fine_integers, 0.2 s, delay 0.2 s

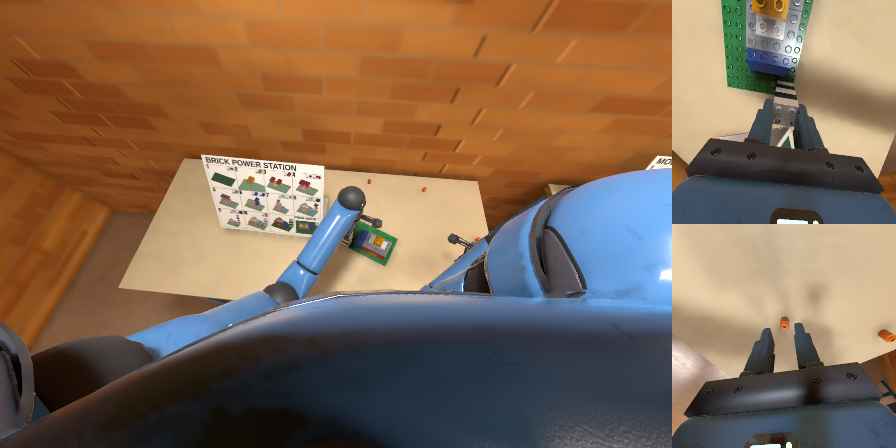R 200 -484 797, 0 0 -100, 75 -66 0, 30. L 396 -125 841, 1 0 -100, -76 66 0, 30. Base. Camera 88 -12 1583, 43 -10 -90, -22 -98 0
19969,-48384,79681,28611,12953,62,3042,39641,-12455,84145,-13024,28536,-37,3041,0,0,0

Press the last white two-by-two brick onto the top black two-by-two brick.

20097,-48414,76932,28616,12967,30,3042,39656,-12465,84117,-13021,28546,-13,0,11,2,2
